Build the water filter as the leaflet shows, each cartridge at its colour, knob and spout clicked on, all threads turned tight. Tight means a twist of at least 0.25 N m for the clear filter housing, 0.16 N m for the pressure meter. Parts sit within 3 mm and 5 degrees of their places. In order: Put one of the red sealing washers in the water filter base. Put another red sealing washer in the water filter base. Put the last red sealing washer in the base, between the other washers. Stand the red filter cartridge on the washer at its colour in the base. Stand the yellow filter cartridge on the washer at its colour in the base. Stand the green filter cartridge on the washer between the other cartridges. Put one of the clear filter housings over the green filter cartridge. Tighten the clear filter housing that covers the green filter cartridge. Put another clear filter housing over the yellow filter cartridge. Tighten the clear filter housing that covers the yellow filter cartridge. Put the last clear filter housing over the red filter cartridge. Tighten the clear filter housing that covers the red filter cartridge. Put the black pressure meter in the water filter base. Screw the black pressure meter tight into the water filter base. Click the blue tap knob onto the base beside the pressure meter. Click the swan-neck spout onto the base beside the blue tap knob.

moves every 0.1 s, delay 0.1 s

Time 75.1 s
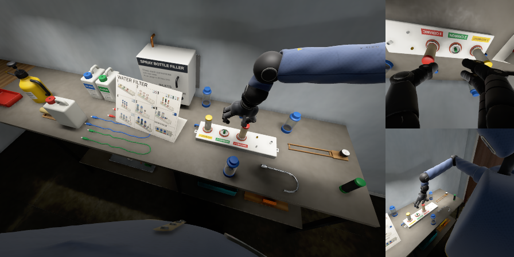C552 R559657379499594533402492520053t500462677i515537678m485538678e655541321

R545503474499508499500e533503465
R546502474499508499500e533503462
R545501475499508499500e532502460
R544502474499508499500e530502459
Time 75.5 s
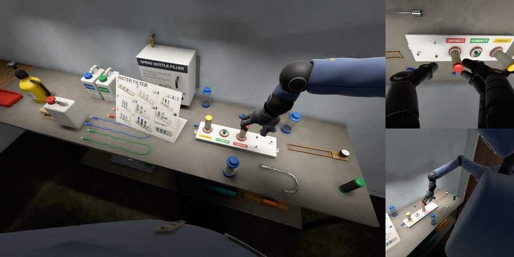C552 R577658370503595532405493530053t500461677i515537678m485538678e669541306

R544501475499508499500e529501457
R545502475499507499500e528504455
R545501475499507498500e526505455
R545502474499508498500e524505454
